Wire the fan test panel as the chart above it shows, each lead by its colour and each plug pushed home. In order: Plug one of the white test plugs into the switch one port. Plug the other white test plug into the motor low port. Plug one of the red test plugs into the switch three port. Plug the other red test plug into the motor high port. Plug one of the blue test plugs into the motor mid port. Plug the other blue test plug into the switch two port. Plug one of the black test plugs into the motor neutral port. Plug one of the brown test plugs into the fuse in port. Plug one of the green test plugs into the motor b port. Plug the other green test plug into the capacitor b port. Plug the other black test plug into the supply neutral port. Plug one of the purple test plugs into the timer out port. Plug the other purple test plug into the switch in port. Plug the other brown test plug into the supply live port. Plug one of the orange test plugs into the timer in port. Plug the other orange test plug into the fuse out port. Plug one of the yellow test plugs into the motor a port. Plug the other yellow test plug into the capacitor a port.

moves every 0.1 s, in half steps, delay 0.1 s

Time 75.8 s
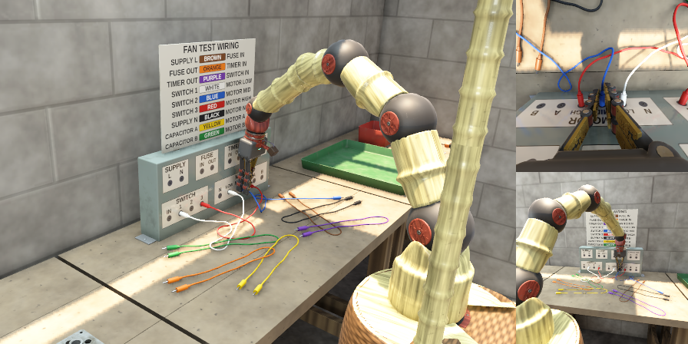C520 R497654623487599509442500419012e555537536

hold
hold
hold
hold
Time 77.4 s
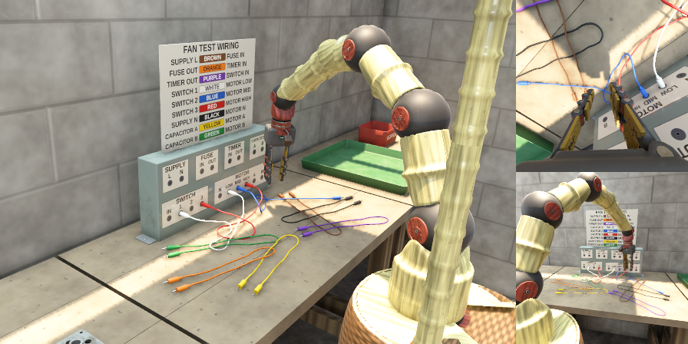C520 R522644627496599513404500471034e566528532

R584498525496572499500
R582500526496570499500
R582500526496570501500
R584496525498572500500
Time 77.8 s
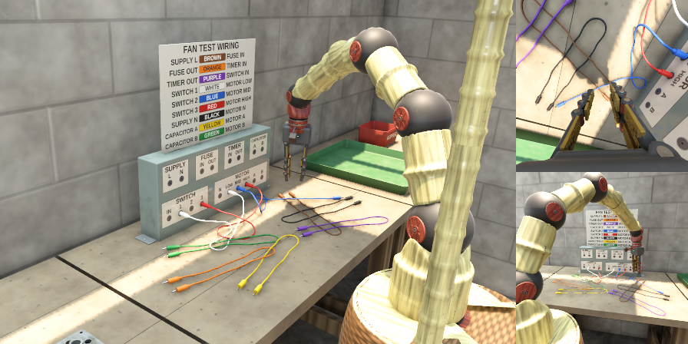C520 R541644633503599510404500527034e571529536

R584496527498572500500
R582498528498570502500
R582500526496570503500
R579500522498566502500
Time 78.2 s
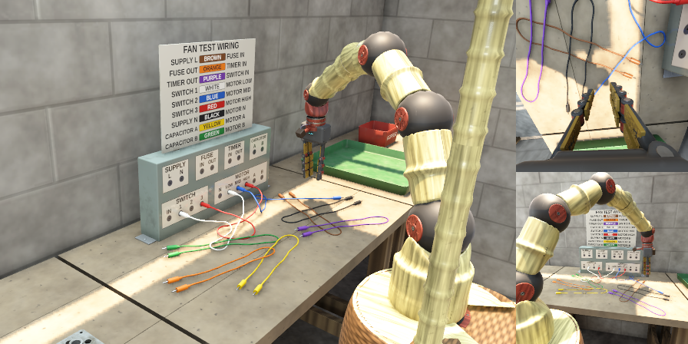C520 R558644639505600506429500571034e577532541

R571502522498560502500
R562506519500552502500
R552514515500544500500
R534522510500528500500
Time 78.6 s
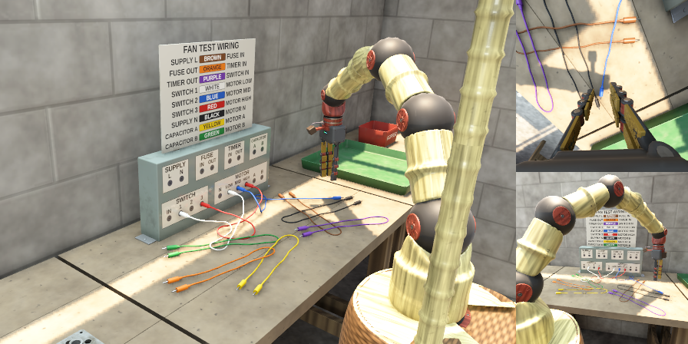C520 R572646644505600502464500593034e584535546

R519526505500514500500
R508516499
R502504498
hold
